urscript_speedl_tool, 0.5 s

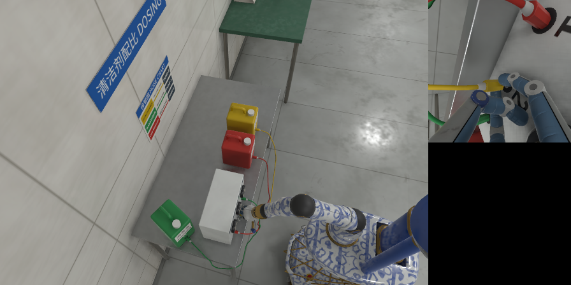R 22 1702 564, -51 83 20, -76 -55 35, 21, tips 0 28 102, 11 0 146, -16 2 149. Base. Camera 2559, -6 85 53, 100 8 0

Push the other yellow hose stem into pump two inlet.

speedl(in_tool([0.000, -0.002, 0.000, 0.00, 0.00, 0.00]), a=5)
rq_move(228)
set_thumb([0.000, 0.000, 0.000])
set_index([0.057, 0.011, 0.017])
set_middle([-0.044, 0.011, 0.018])
set_base([0.000, 0.000, 0.000])
